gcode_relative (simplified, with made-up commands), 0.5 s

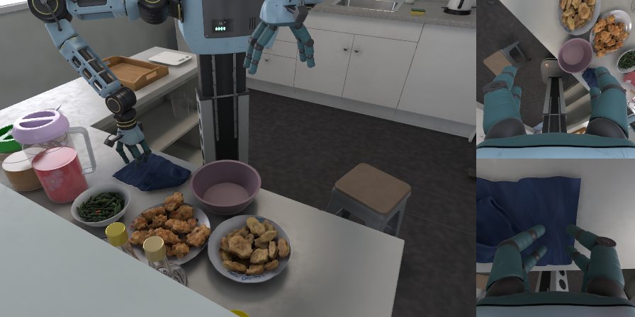R 194 -377 31, 1 0 -100, -73 -68 0, 30, tips 19 -23 131, 19 23 131, -19 23 132, -19 -23 131. L 495 -5 435, 0 0 -100, 0 -100 0, 112, tips 19 66 131, 19 -66 131, -19 -66 131, -19 66 131. Camera 1120 -270 678, -77 21 -60, 27 96 -1

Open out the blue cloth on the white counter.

T1 G91 G1 X0.1 Y1.0 Z-14.0 A0.0 B0.0 C0.0 S29.9
T2 G91 G1 X-0.2 Y0.2 Z0.1
